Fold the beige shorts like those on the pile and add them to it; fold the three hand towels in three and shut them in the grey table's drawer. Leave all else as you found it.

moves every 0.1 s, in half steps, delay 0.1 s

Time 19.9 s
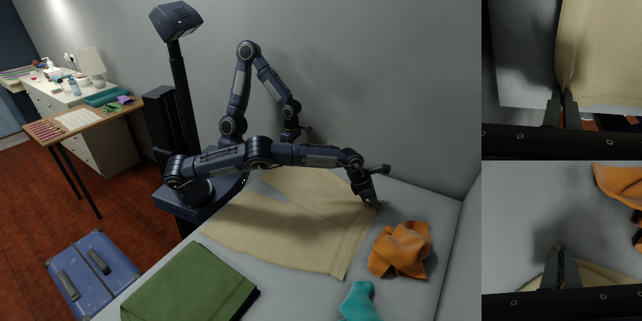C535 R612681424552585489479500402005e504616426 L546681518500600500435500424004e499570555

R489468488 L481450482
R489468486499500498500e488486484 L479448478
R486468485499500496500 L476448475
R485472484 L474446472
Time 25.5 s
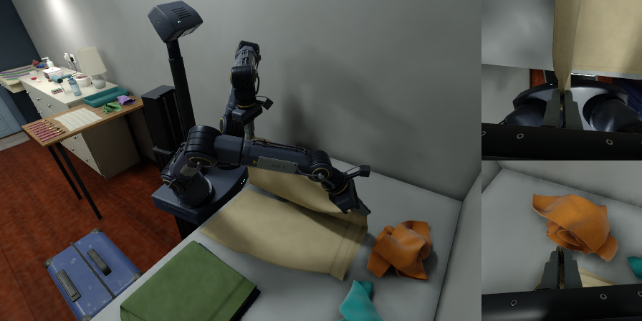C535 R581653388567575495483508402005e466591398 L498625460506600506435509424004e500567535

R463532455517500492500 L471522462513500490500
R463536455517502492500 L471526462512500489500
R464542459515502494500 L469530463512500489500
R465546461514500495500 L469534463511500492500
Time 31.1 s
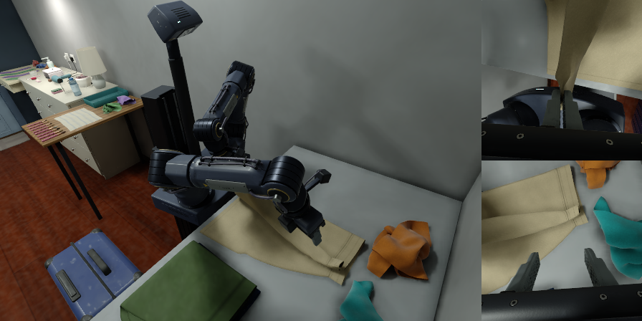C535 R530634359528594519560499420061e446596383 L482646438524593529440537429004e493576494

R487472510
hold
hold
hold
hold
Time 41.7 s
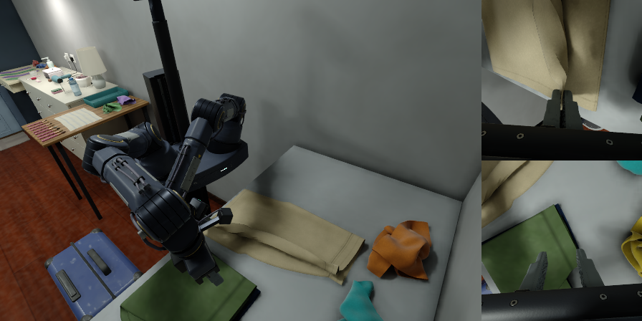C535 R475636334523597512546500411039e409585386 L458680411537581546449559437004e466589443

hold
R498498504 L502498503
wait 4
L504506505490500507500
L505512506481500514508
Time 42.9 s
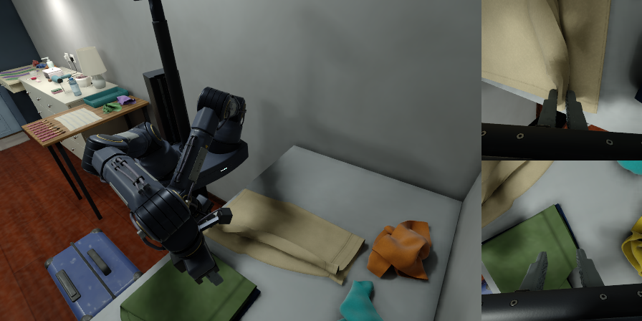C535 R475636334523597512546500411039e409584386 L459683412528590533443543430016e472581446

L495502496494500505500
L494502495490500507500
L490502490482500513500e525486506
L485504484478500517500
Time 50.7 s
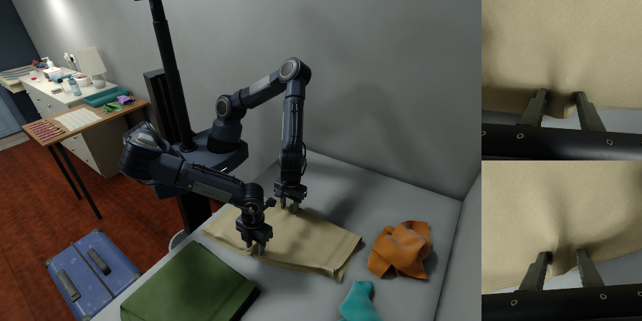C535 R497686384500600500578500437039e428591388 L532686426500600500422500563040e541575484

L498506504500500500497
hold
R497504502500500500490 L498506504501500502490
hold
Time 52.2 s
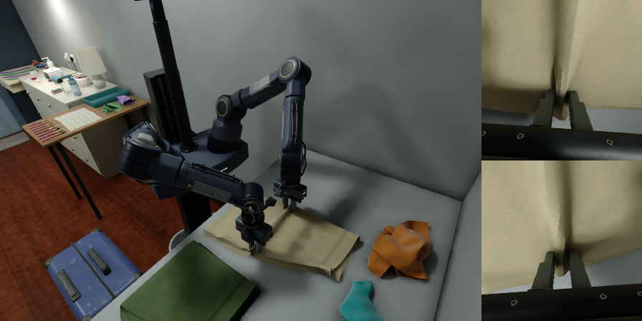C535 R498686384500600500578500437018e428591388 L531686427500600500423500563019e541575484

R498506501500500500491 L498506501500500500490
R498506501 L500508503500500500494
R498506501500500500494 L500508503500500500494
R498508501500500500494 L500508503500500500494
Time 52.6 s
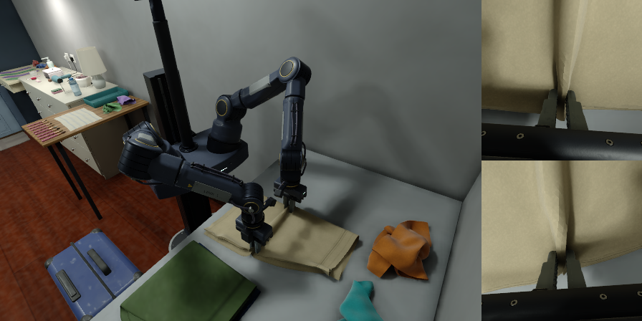C535 R498686385501600500578500437011e428591388 L531686426500600499423500564012e541575484

R498506501500500500494
R498506501500500500494
hold
hold
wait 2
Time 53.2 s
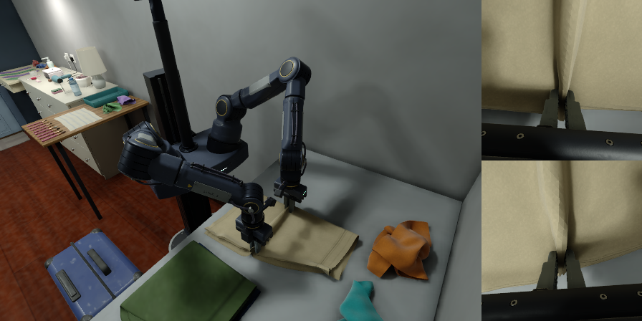C535 R498686385501600500578500437008e428591388 L531686426500600499423501564008e541575484

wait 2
R498498501 L500498503
R498486501 L500486503
R498476501 L498476501500498500500
R498466501 L498466501
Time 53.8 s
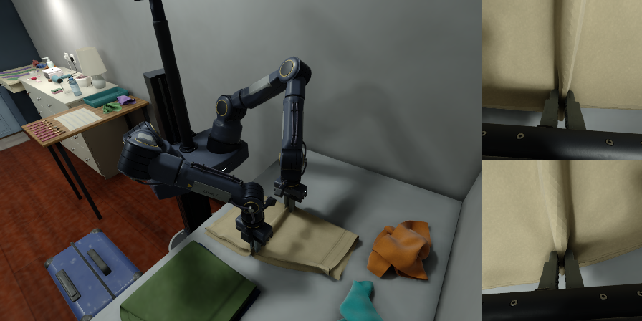C535 R498684384501600500578500437007e427590389 L532684426500600500423500563008e540573485

R498458501498500501500 L498458501
R500454503 L498454501
R500446503498500497500 L498448501498500497500
R498440501495500494500 L497440500496498495500
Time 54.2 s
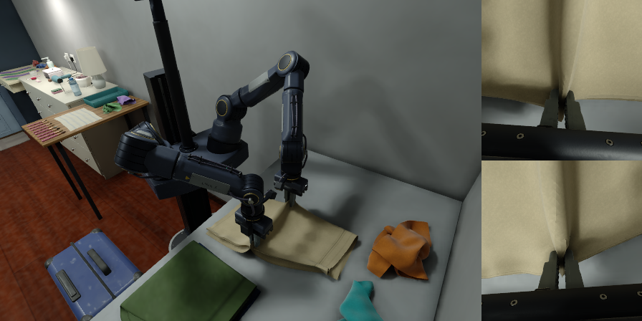C535 R498677385500600500578500437007e426586390 L532677426500600499422500563008e539570488

R497432500494500492500 L497432502495498494500
R498428501494500492500e476466511 L498428501494500492500
R498418501494500492500e474464512 L498420501494500492500
R497418502494500495500e476462515 L497418502495500494500
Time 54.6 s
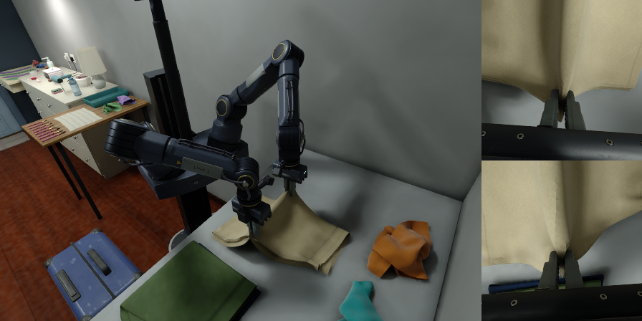C535 R498663385505600496578493437007e421577392 L532663426505600496422506563008e535561494

R498414501492500493500 L498414501494500492500
R500418503494500492500 L500418500494500492500
R500422500494500492500 L500422500493500490500
R500422497493500490500 L500422497492500489500
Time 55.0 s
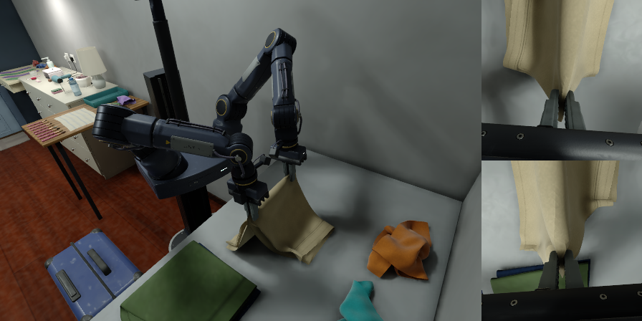C535 R497646385510599491577487438007e415569396 L531646426510599491423513562008e529553502

R499426496492500489500 L499426496492500489500
R498430491492500489500 L500428493493498490500
R498432491492500489500 L500432493493498490500
R498436491493500490500e480484513 L498436491493500490500
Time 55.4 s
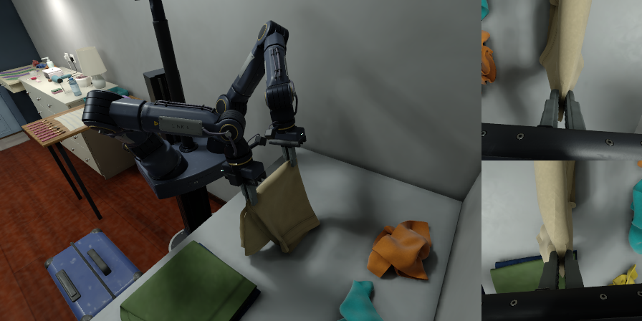C535 R498630384518597486576477439007e410562401 L532630425517597486424522561008e523548508

R497438492491500492500e483488510 L498438491493500490500
R497444492492500493500 L498444491493500490500
R498448491494500492500 L500450493494500492500
R500456493495500494500 L498456494495500494500
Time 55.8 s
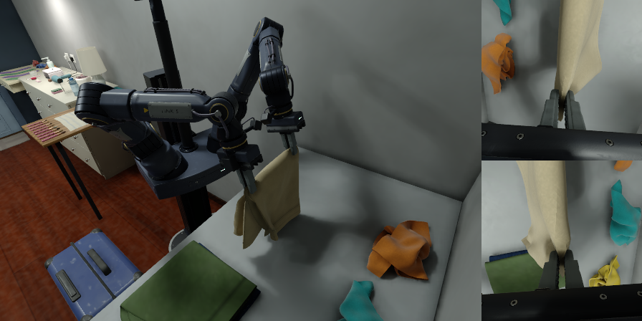C535 R497617381524595480574469440007e406558404 L532617423524595481426531560008e520545511

R499472496496500495500 L498472497496500495500
R498490501
hold
hold
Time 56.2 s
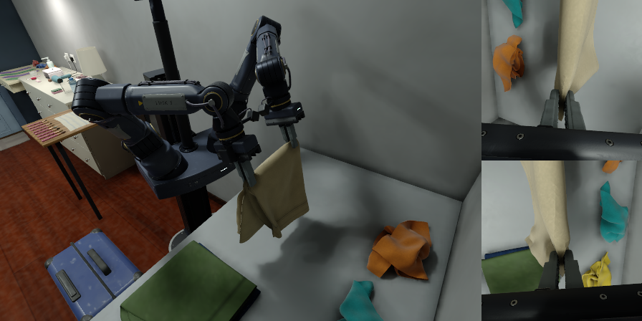C535 R498611380527594478573465441007e404556405 L531611422527594479427534559008e518544512

hold
hold
hold
R497498500 L498498501
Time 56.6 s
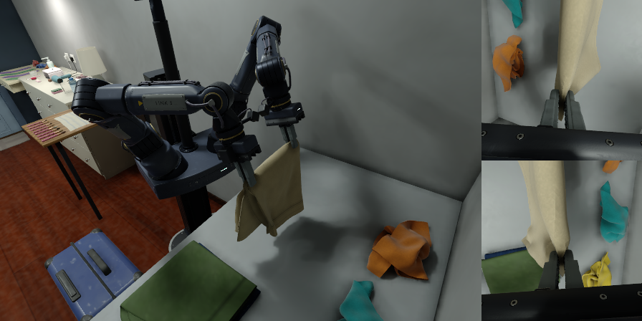C535 R497611380527594478573465441007e404556405 L531612422527594479427534559008e518544512

hold
hold
hold
hold
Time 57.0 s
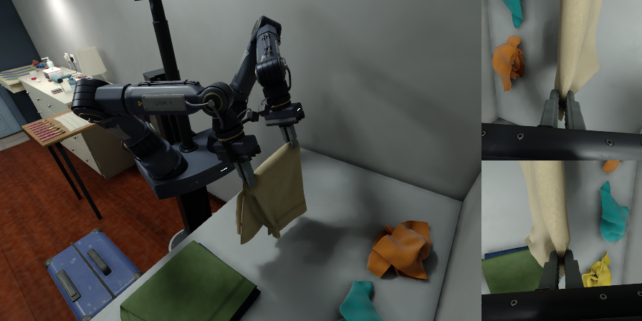C535 R497611380527594478573466441007e404557405 L531612422527594479427534559008e518545512

hold
hold
hold
hold
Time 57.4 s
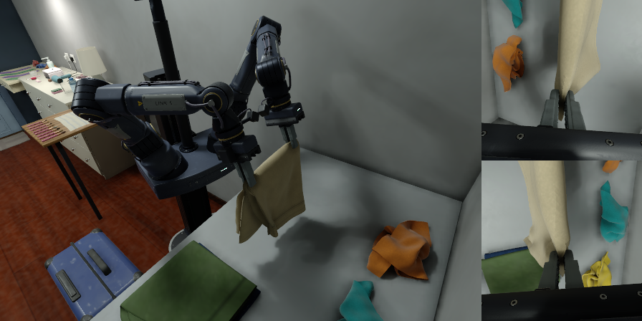C535 R497611380527594478573465441007e404557405 L531612422527594479427534559008e518545512

hold
hold
hold
hold
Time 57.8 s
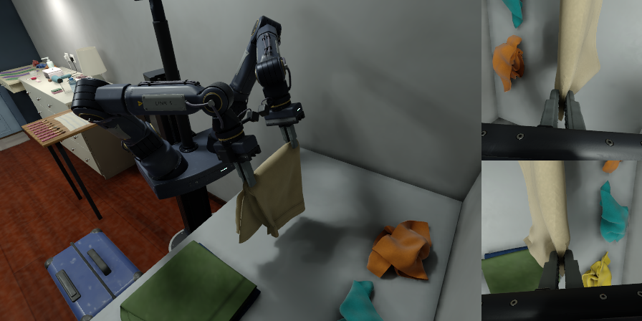C535 R497611380527594478573466441007e404557405 L531612422527594479427534559008e518545512

hold
hold
hold
hold
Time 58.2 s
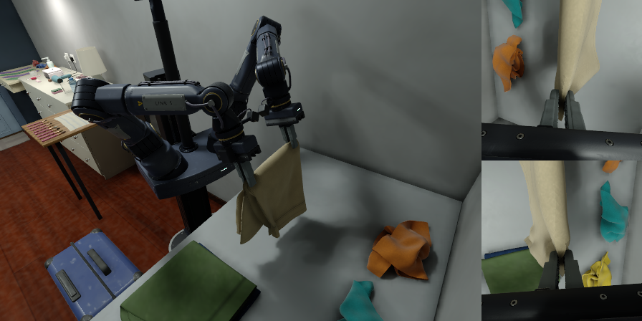C535 R497611380527594478573466441007e404557405 L531612422527594479427534559008e518545512

hold
hold
hold
hold
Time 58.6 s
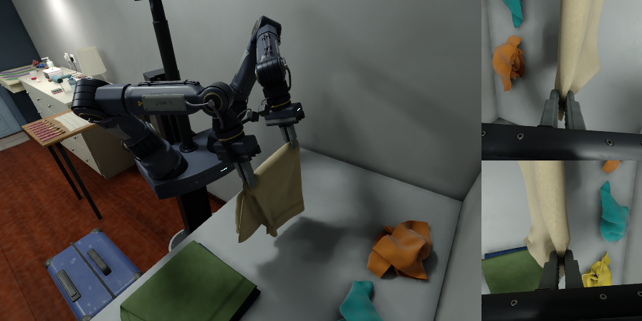C535 R497611380527594478573466441007e404557405 L531612422527594479427534559008e518545512

hold
hold
hold
hold
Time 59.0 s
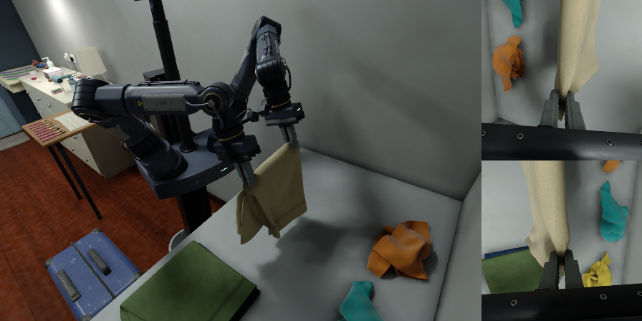C535 R497611380527594478573466441007e404557405 L531612422527594479427534559008e518545512

hold
hold
hold
hold
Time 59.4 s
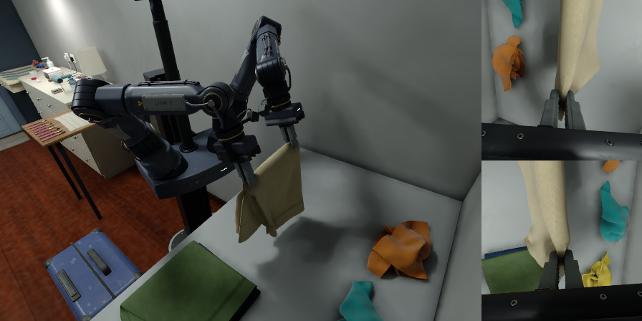C535 R497611380527594478573466441007e404557405 L531612422527594479427534559008e518545512

hold
hold
hold
R488494484496502498500 L488494484495500496500
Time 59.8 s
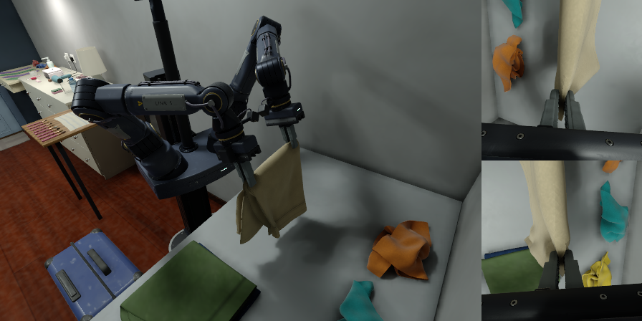C535 R497611380527594478573466441007e404557405 L531612422527594479427534559008e518545512

R479490466492502493500 L479490466492502493500
R473488451490502490500 L474488452490502490500e506510465
R472490446488502491500 L473488445488502491500e505510461
R472490443488502491500 L474488442487502490500
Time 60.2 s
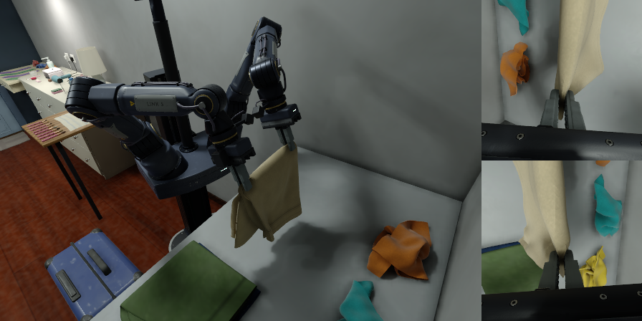C535 R494610374530592474571460442007e400556406 L528610415530592474429540558008e519545508

R469488439487502490500 L473488438487504490500
R468488434484504489500 L470488435486504488500
R470490430483504488500 L470488430483504488500
R470492427485504486500 L469490426483502488500
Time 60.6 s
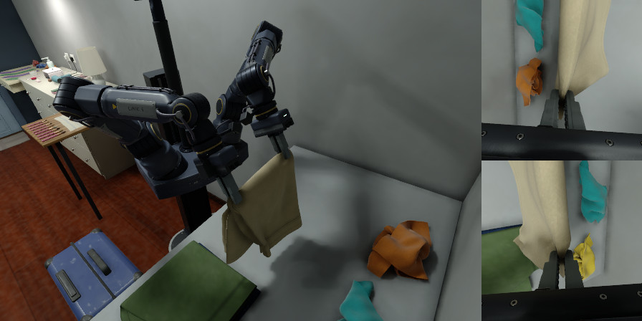C535 R488608360536587465567450445007e393555407 L523608402536587466433549556008e518547498

R469492426486504488500 L470492425483502488500
R468490421483504488500 L471492422483504488500
R470492420482502486500e475516487 L471492422484504485500
R470492420482502486500e477520483 L472492421484504485500
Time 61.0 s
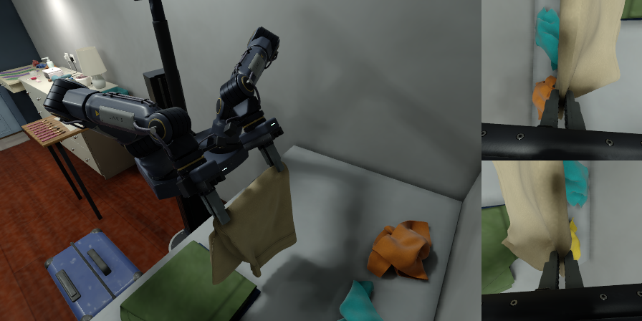C535 R481607341543577454560437450007e386557406 L515607383543578454440562550008e512551483

R471494419483504488500 L472494421482504486500
R475496424485504486500 L476496423483502488500
R476498425486502488500 L478498424485502486500
R479502426488502487500 L479502426488502487500
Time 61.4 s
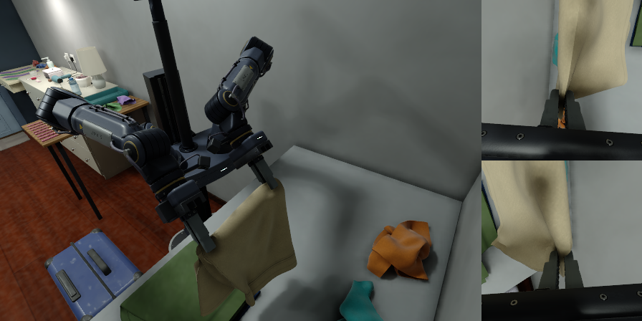C535 R476606326548569446553428456007e383560403 L510606368548569446447572544008e507555473

R480506427488502487500 L483504428488502487500
R484508429489502488500 L487508430488502487500
R486506435487502490500 L489508436487502490500e471548449
R490508440488502491500 L491508442488502491500e475548454
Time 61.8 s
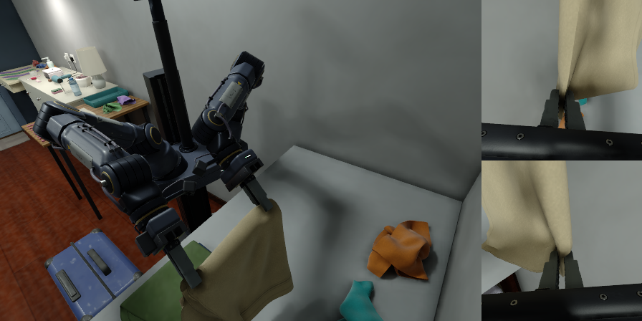C535 R471608308554559440545419462007e381569396 L506608349554559440455581538008e497565458

R492508446490502490500 L492508446490502490500
R491508449491502492500 L494508449490502490500
R490508457492502493500 L494508459491502492500
R495504476 L497504477
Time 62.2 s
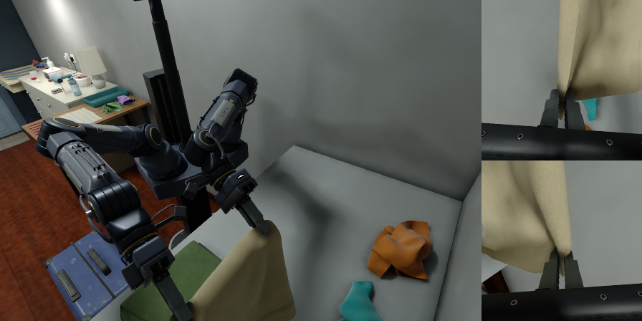C535 R470610297556552436540415467007e382575391 L504610338556552436460585534008e492572452

hold
hold
R501496504
R501496502499500498500 L502498503
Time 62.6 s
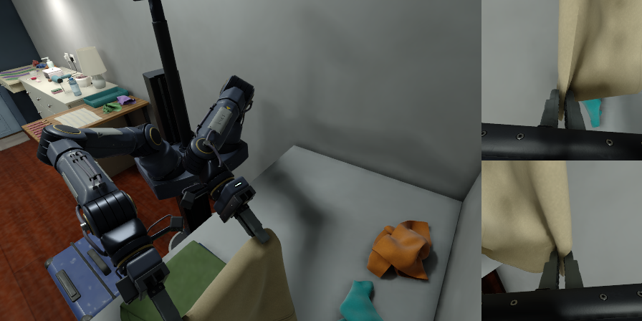C535 R469611294557550435539414468007e382578390 L503611335557550435462586532008e490575450

hold
R500498503
hold
hold
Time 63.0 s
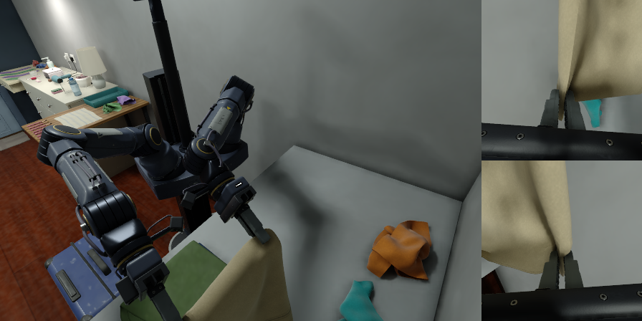C535 R469611294557549435538413468007e382578390 L503611335557550435461586532008e490576449

hold
hold
hold
hold
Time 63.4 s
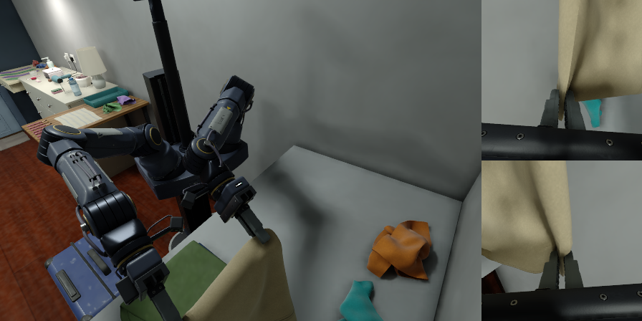C535 R469611294557549435538413468007e382578390 L503611335557550435461586532008e490576449

hold
hold
hold
hold
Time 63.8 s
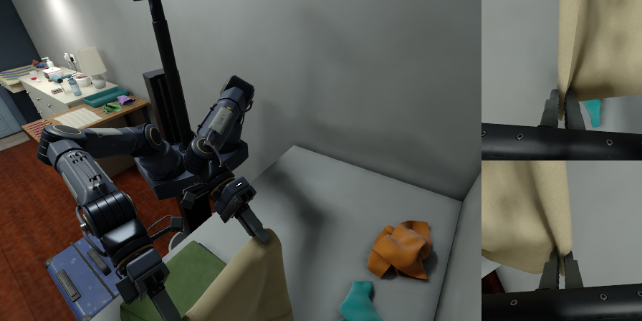C535 R469611294557549435538413468007e382578390 L503611335557550435461586532008e490576449

hold
hold
R501510504 L501510504
R499526506 L499526506499498498500
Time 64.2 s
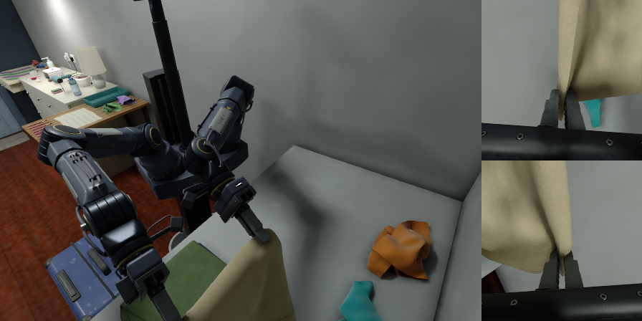C535 R469611294557549435538413468007e382578390 L504611335557550435461586532008e490576449

R498536504 L499538506
R496538505 L496538505
R496542508499498498500 L496542508
R496544508 L496544508500498500500
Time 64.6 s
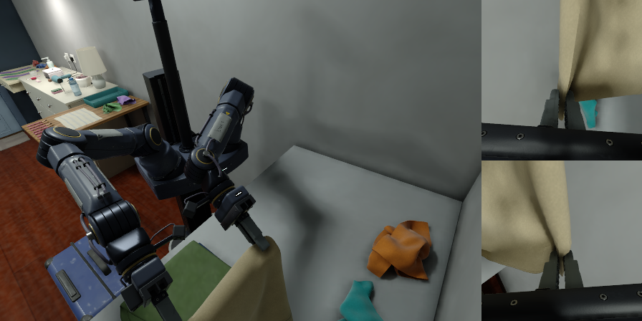C535 R469619294557549435538413468007e381579389 L503619335558549435462587532008e490577449

R493550508 L494550509502498499500
R493554508500498500500 L494554509
R490558510502498499500 L491558512499498498500
R490560513502498499500 L488560514e499526486
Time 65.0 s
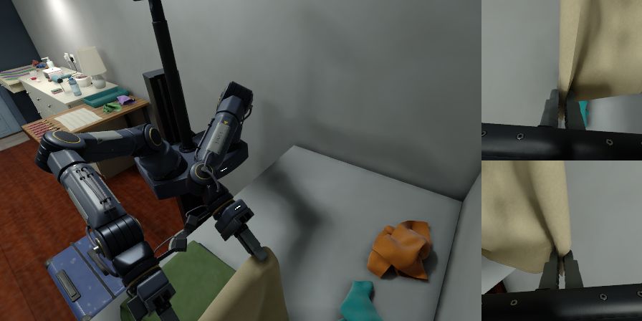C535 R467630295559549435538413469006e380582388 L502629336558550436462587532008e489580447

R483544518 L483544518502498499500e496518491
R478526524501498502500 L480526523503498500500
R464510532501498502500 L465512534501498502500
R453506541504498502500 L453506543501498502500
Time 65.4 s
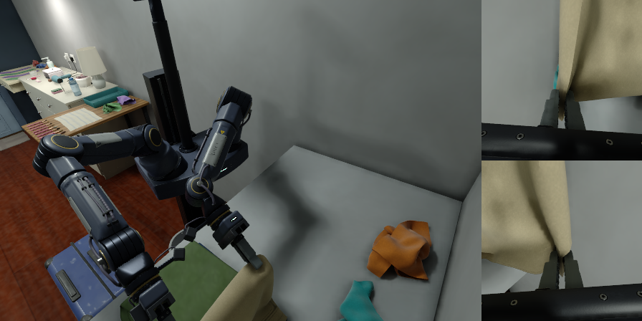C535 R464640298559550437539413468006e377584388 L499640339560550437461586532008e488582446

R449504546 L448504547504498502500
R449506546502498503500 L449506546504498502500
R456510541504498505500 L457512540505498504500
R459514539506498505500 L461516537506498505500
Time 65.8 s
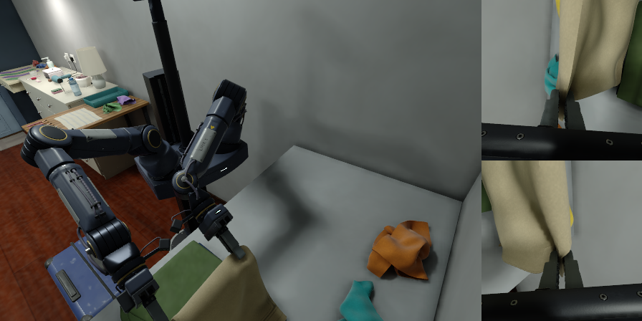C535 R452642307559553439541415466006e366579395 L487642349559553439459585534008e483577448

R464518535506498505500 L464520535506498505500
R467524533506498505500 L464522532505498504500
R470526530505498504500 L467526530505498504500e494508495
R471526527505498504500 L471526527505496506500
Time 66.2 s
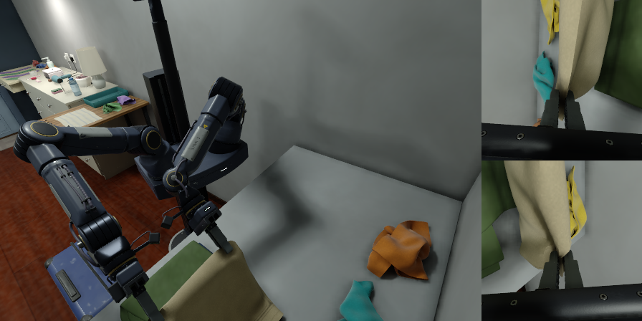C535 R444647314558558442544418463006e359579398 L479647355558558443456582537008e481576448

R477524523505498504500 L478524524504496505500
R480522520505498504500 L480522520505498504500
R488512514 L488514514
hold
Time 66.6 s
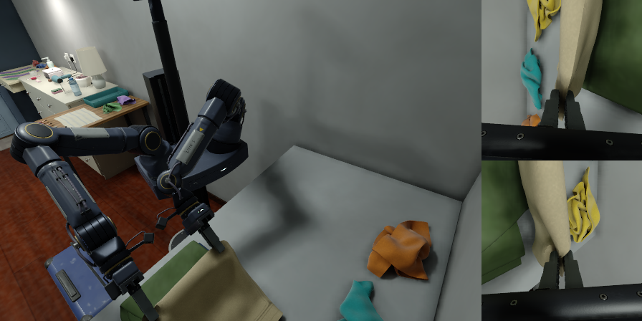C535 R440652318557561445547421461006e356580399 L474652359558561446453579539008e480577448

R500498503
hold
R500498503
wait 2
R502496503 L502496503
hold
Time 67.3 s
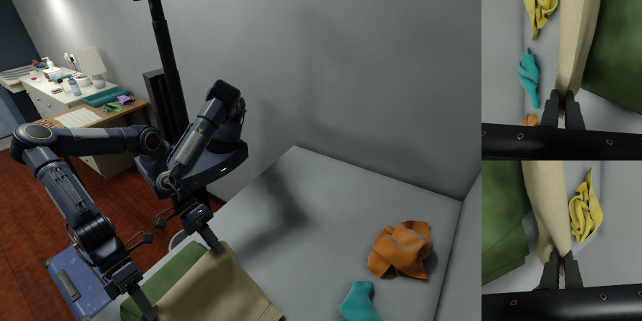C535 R439652318557561445547421461006e356581399 L474652360557562446453579540008e480577448

L502498503
hold
hold
R490506513501500502500 L490506513501500502500
R478514521502498503500 L478514521
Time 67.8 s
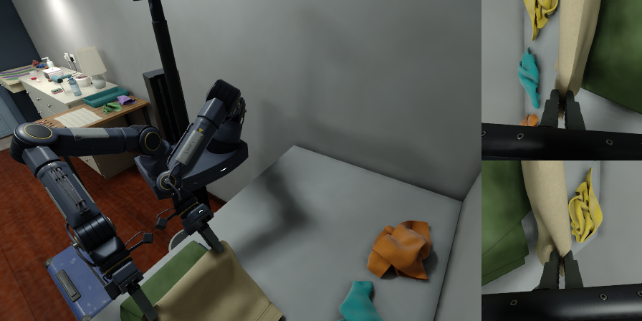C535 R439652318557561446547421461006e355580400 L474652360557562446453579540008e480577448

R471520527504498502500 L471520527502498503500
R471522527504498502500 L469522529505498504500
R469524531505498504500 L466524531505498504500
R465526534505498504500 L464528535505498504500
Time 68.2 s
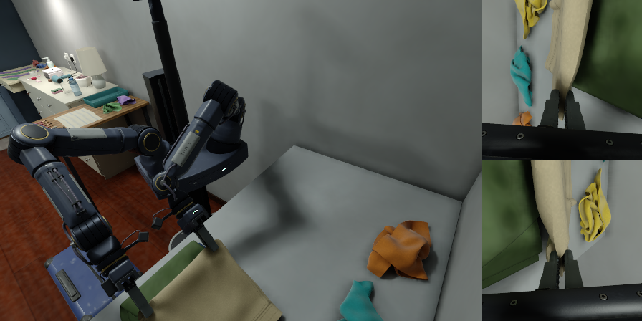C535 R434657323557564448549423459006e351582402 L469656364557564448451577541008e477578447

R461530537505498504500 L461532537506498505500
R461534537506498505500 L461532537506498505500
R462532536506498505500e469520519 L459532536505498504500
R462532536505498506500e469520519 L459532536505498506500
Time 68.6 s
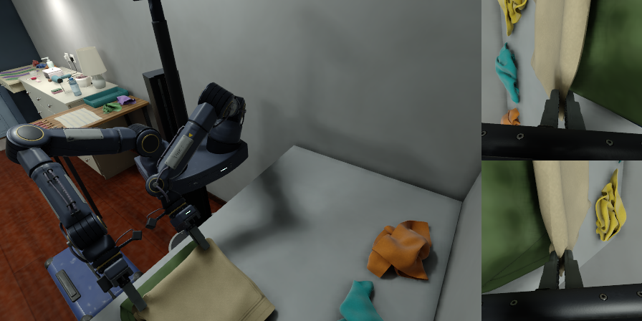C535 R426663330555567451552426457006e345584406 L460663371555568452448573543007e473579447

R459532536504500505500e472518519 L462534536505500506500
R465530534505500504500e476514518 L465530534505500504500
R466530531505498504500e479514516 L466530531505500504500
R469528529505498504500e481514514 L467526530504498505500
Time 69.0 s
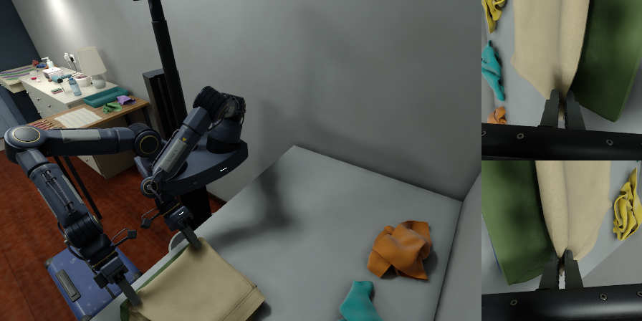C535 R418671337553571454555430454006e339587410 L452671378553571454445570546007e469582446

R472524526504500505500e482512513 L472524526504498505500
R477520523504500505500e486512511 L477522523505500504500
R486512515e490508507 L486512515
Re497504502
